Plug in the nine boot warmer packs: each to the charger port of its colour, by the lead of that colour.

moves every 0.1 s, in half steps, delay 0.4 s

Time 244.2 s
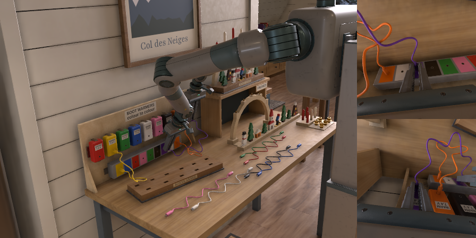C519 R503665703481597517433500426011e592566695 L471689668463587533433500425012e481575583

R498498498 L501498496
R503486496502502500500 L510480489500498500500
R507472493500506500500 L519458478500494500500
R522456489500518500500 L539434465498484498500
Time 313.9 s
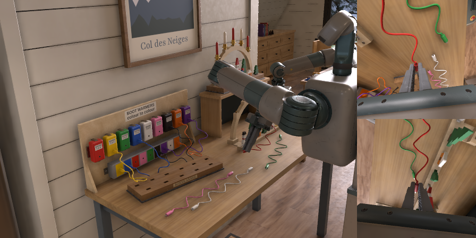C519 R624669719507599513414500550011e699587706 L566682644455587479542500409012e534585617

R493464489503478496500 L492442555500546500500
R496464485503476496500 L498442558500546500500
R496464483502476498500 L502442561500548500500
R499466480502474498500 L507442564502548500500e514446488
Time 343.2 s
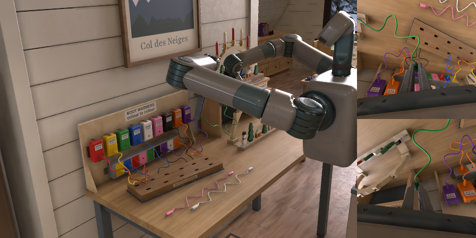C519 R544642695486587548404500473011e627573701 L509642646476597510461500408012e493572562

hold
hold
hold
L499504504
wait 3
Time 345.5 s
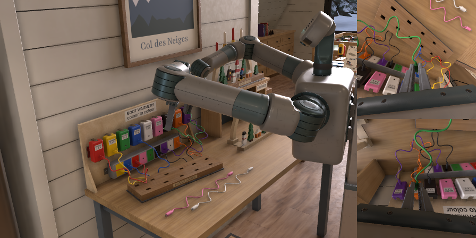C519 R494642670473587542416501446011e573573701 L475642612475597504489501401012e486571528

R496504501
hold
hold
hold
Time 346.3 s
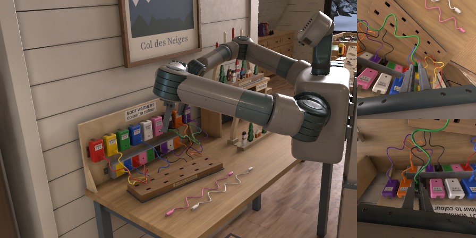C519 R491642667471587541418500443011e571573701 L474642610474597502492500400012e487571526

R488506486500496500500 L482508499500508500500
R477510464500492500500 L462514495500518500500
R460516438500484500500 L435522489500532500500
R451520420500480500500 L417526484500540500500
R446522410500478500500 L405526485500546500500
R445522405500478500500 L403524488500548500500
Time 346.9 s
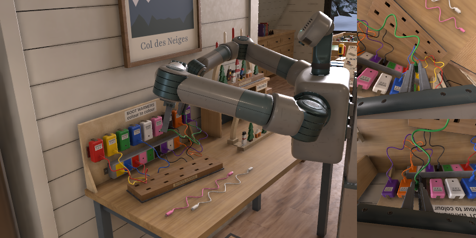C519 R491642666471587541419500442011e569573699 L473642609474597503489500401012e486572525

R438524406498480502500 L404520494500550502500
R434532412498482502500 L406520497500548502500
R438558441 L410522506500548502500
R445586474500492500500 L420524509500544502500
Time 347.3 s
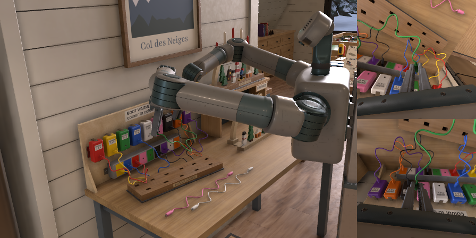C519 R483645652467587538426501433011e559575691 L459646606476597509466500406012e484578519

R454614508 L444520510500530502500
R458626526
R461628535
R462624537
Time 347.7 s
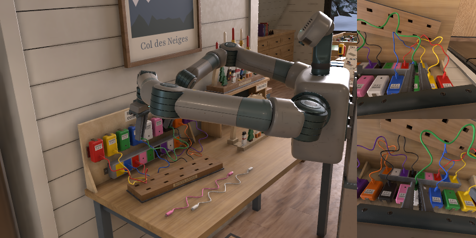C519 R472651638464587534432500427011e550581681 L443649606480597515441500419012e483584518

R465608533
R470592528
R479570521
R488554514
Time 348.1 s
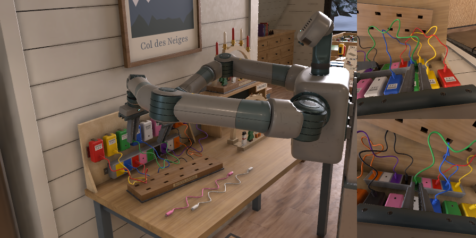C519 R465672642464587534433501426011e547594679 L438651607481597517433500425012e483586519

R495532509
R497516504
hold
hold
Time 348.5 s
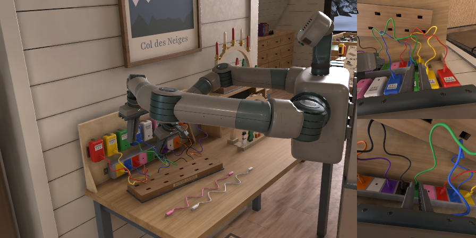C519 R460687646463587534433500426011e546603678 L438651606480597517433500425012e483586519

hold
hold
hold
R499504504 L499502504
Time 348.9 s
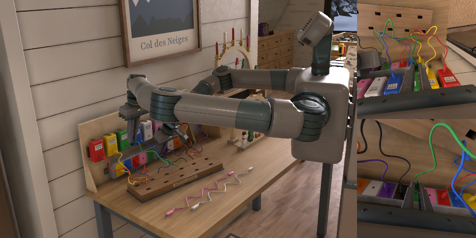C519 R460689647463587534433500426011e546604678 L438651606480597517433500425012e483586519

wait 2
R493502507
R484502512
R480502515
R480504515
R479504517
R479504519
R476502525500500502500
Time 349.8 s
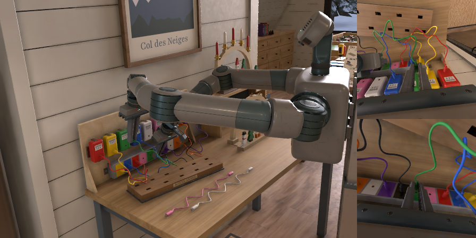C519 R458689648463587534433500426011e546604678 L438651606480597517433500425012e483586519

R474504529
R476504527 L497506506
R483504522
R490504515
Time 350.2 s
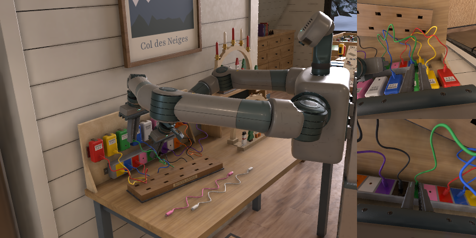C519 R455689650464587533433500426011e545605677 L438651606480597517433500425012e483586519

R499504506
R501504504
hold
hold
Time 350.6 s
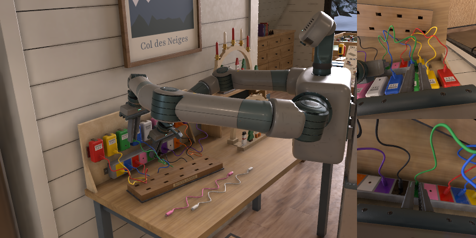C519 R455689650464588532433500426011e545606676 L439651606480597517433500425012e483586519

hold
hold
hold
R499504506500500500515
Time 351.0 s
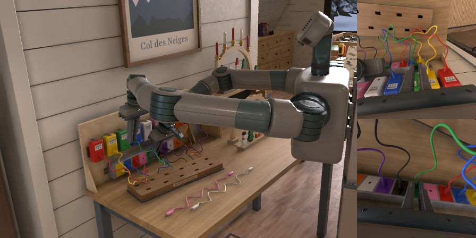C519 R455689650463587533433499425011e545605677 L438651607481597517433500425012e483586519

hold
hold
hold
R505494497 L497504506
R512476490 L496504514
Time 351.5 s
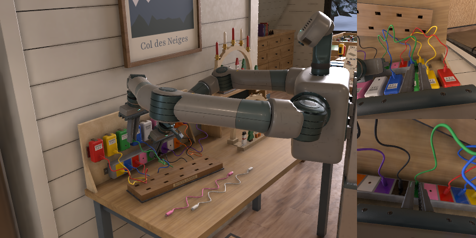C519 R455689650463587533433499425026e546605678 L438651607480597517433500425012e483586519

R523450481 L492506525
R532428474e500434498 L491510535
R545412470e504424501 L490514543500502500500
R555406467e508424503 L489520549
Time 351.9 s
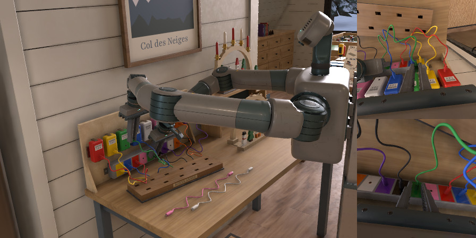C519 R455688650463587533433500425026e546604678 L438651607481597517433500425012e483586520

R567410469500502498500 L492532545
R572416474 L501550535
R572430480 L503558521
R563440485 L498556512
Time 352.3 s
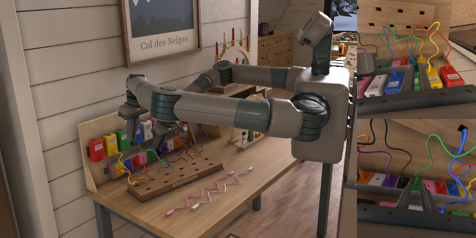C519 R462675645462586533433499425026e548593680 L437652612481597517433500426012e483588527

R550456489 L490544511
R535468493 L486532514
R523482497 L488524514
R512492500 L490514511
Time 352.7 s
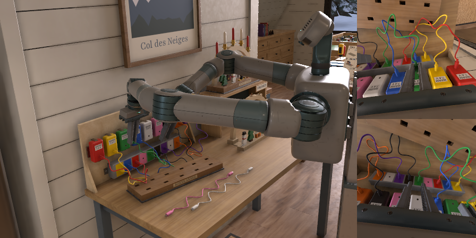C519 R474661640462586533433499426026e552583684 L437660617481597517433500426012e483592531

hold
hold
hold
hold
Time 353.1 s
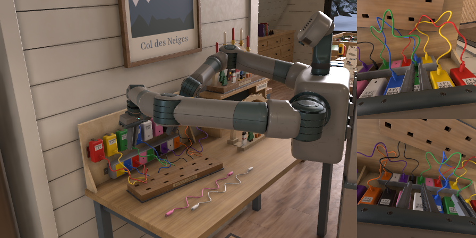C519 R480655639463587533433500426026e554580685 L435665619481597517433500426012e484595534

L497502508
L494500513
L490500517
L485502518
L481504520
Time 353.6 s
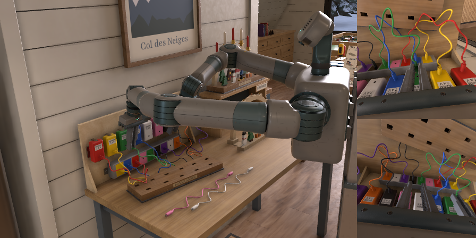C519 R480655638463587533433500426026e554580685 L434665619481597517433500426012e484595534

L479504523
L476504525
L474502527
L477502523
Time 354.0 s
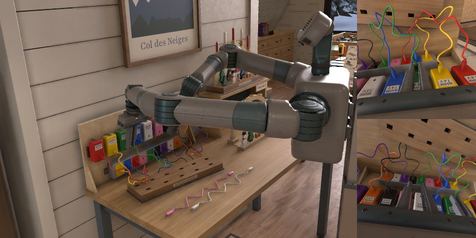C519 R480655639463587533433500426026e554580685 L433664622481597517433500426012e484595538

L481502518
L489502509
L498502502
L500502500
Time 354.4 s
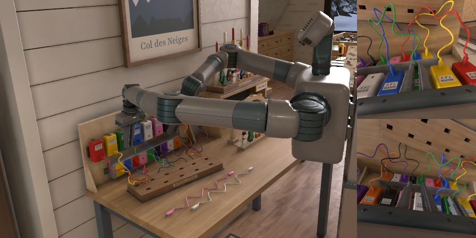C519 R480654638463587534433500426026e554580685 L431665623483597516433500426012e486597544

R497504504500498500500
R500502502
L499502504502500500500
hold
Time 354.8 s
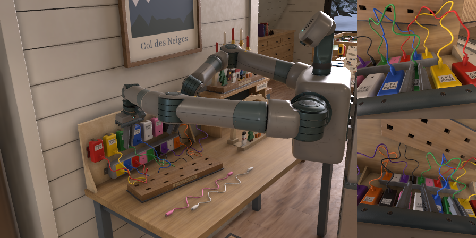C519 R480655639463587533433500426026e554580685 L431665623482597516433500426012e485596541

hold
R500504502 L499502504500500500515
hold
hold
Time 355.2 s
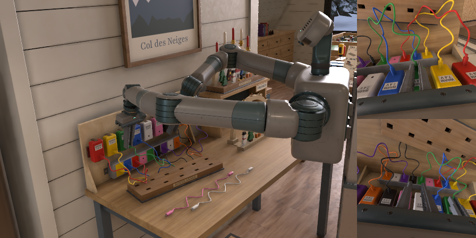C519 R480655639463587533433500425026e554580686 L431665623481597517433500426012e485596540

hold
R510508501500506500500 L500498500500498500500
R529512498500514500500 L502484498500496500500
R556520492500524500500 L509470491500488500500
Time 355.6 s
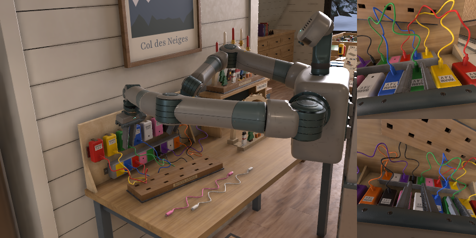C519 R480655639463587533433500425026e554580685 L431664623481597517433500426027e485596540

R581528487500534500500 L519458482500474500500e495456461
R597532485500540500500 L533462468500464500500
R601534484500544500500 L545472454500456500500
R603534484498546498500 L557492437500452498500
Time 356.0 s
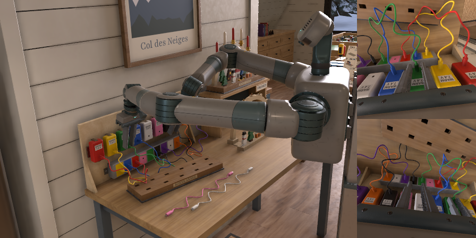C519 R483656638464587535430500429026e553580685 L431663623481597517434500425027e485594539

R601536484498548498500e476512470 L571508425498450498500
R601536486500548498500e475496462 L581524412498450498500
R601534486500548498500e476480456 L590532406498452498500
R603532486500548498500e476486456 L595536402498452498500
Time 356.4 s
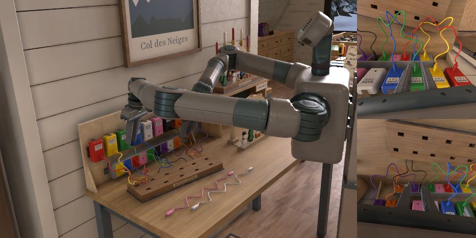C519 R499660635473586542415499447026e551582683 L437656617477596513452500412027e484587530

R603532484500548498500e478478456 L597540401498452498500
R603534484500546498500e478480456 L597542403498450498500
R601532486498546500500e481490461 L595544402498450498500
R599532486498548500500e482506469 L597544403498450498500
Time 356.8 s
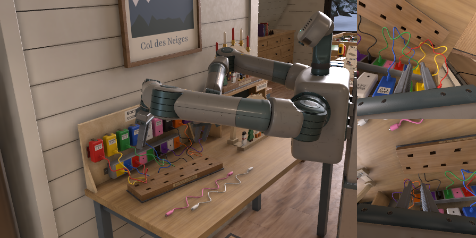C519 R517666632486587548404500472026e549581679 L452659602474596506479500402027e483584516

R599532484498548500500 L597546403498450498500
R599532484500548498500 L596548405498450498500
R599532484500548498500 L596548405498450498500
R595532485500548498500 L594550406498452498500
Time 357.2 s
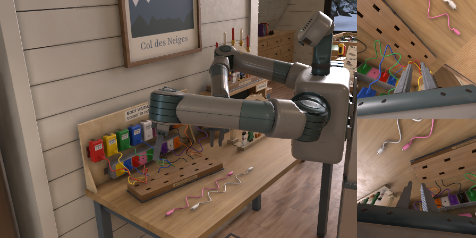C519 R535671629499587550400499500026e546580674 L468666584474596499508501400027e483585504

R591534487498548498500 L592552408498452498500e507528438
R578538489498548498500 L582554419498452498500e507530450
R566542491498546500500 L568554435498452498500
R548546493500542500500 L551554453498456498500
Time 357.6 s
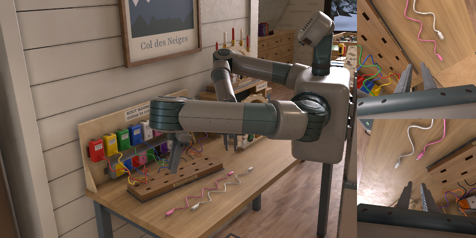C519 R552676626513587548404499528026e545586674 L485673568475597491537501407027e484589495

R531546496500536500500 L533552468498462500500
R518546499500528498500 L519550482498472500500
R508544501498520500500e500544502 L509546493500482500500
R502536502e498540498 L504534499500490498500
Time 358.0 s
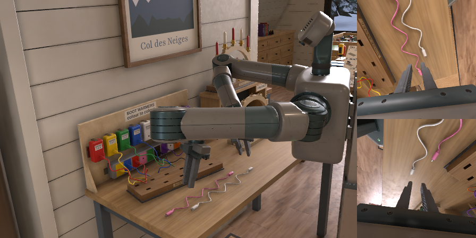C519 R565682624526587542415500553026e545593676 L499682554479597485561501421027e484594491

R500522502e495524491 L500520502500494500500
hold
R500504502500500500500
hold
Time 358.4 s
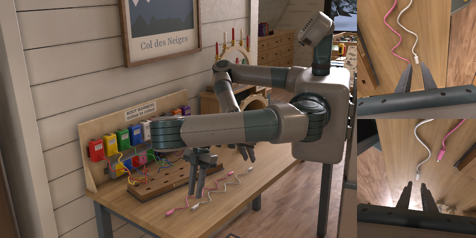C519 R569689623533587537425500566026e546601679 L502690550482597481573500432027e484600491

hold
R497518504 L500518502
R497534504 L500534502
R497546504500498500500 L500546500
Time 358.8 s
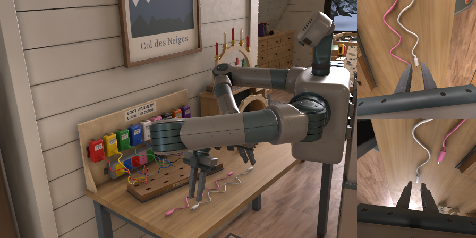C519 R569691623533587537426500567026e546602679 L502691550483597481575500433027e484601491

R497546504 L498546502
R499538504 L498540502
R500530502 L500530502
L500518502
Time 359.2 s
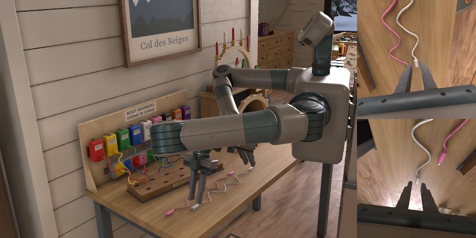C519 R568695623533587537426500567026e546605679 L502695550483597481574500433027e484604492

R498510502
hold
hold
R500506502500500500474 L500506502500500498474
